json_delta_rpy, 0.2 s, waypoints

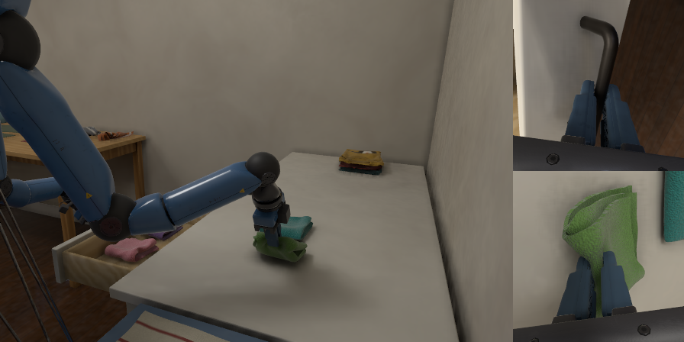R 562 -412 870, 37 16 -91, 82 41 40, 12. L 377 243 714, 35 -70 -62, -28 55 -79, 12. Base. Camera -40 -989 1287, 65 70 -28, 74 -68 2

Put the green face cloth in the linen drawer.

{"right": {"position": {"x": 5.5, "y": 35.6, "z": 70.0}, "rotation": {"roll": -2.5, "pitch": -5.1, "yaw": -2.4}, "grip": 0.08}, "left": {"position": {"x": -2.4, "y": 1.7, "z": -4.0}, "rotation": {"roll": 0.5, "pitch": 0.1, "yaw": -0.1}, "grip": 0.00}, "base": {"forward": 0.1, "left": -0.2, "turn_left": 0.0}}
